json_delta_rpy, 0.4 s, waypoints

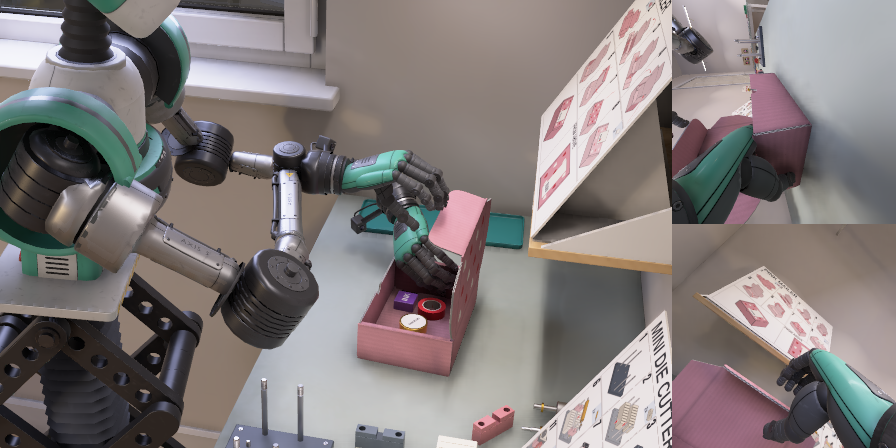R 505 73 1035, 77 -16 -62, 61 -14 78, 49, tips 14 1 124, 21 65 125, 4 65 126, -13 65 122, -28 62 110. L 545 178 828, 74 -30 -61, 35 94 -4, 5, tips 15 -36 124, 21 -55 125, 4 -56 125, -12 -56 121, -28 -54 109. Base. Camera 369 -1211 1704, 0 88 -48, 100 2 2

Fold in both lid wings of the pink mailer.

{"right": {"position": {"x": -31.3, "y": -63.4, "z": -5.2}, "rotation": {"roll": 12.9, "pitch": 4.6, "yaw": 5.0}, "grip": 0.38, "thumb": {"thumb_x": 1.1, "thumb_y": 20.4, "thumb_z": 0.0}, "index": {"index_x": 0.0, "index_y": 7.1, "index_z": 0.3}, "middle": {"middle_x": 0.0, "middle_y": 7.1, "middle_z": -0.8}, "ring": {"ring_x": 0.1, "ring_y": 8.6, "ring_z": -0.1}, "little": {"little_x": 0.7, "little_y": 13.0, "little_z": -1.0}}, "left": {"position": {"x": -1.1, "y": 0.7, "z": -2.4}, "rotation": {"roll": -0.6, "pitch": -1.3, "yaw": 0.1}, "grip": 0.11, "thumb": {"thumb_x": 0.1, "thumb_y": 1.9, "thumb_z": 0.2}, "index": {"index_x": 0.2, "index_y": -2.6, "index_z": 0.2}, "middle": {"middle_x": 0.1, "middle_y": -4.2, "middle_z": 0.2}, "ring": {"ring_x": 0.0, "ring_y": -3.3, "ring_z": 0.1}, "little": {"little_x": 1.1, "little_y": -3.9, "little_z": 0.1}}, "base": {"forward": -0.1, "left": 0.0, "turn_left": 0.0}}
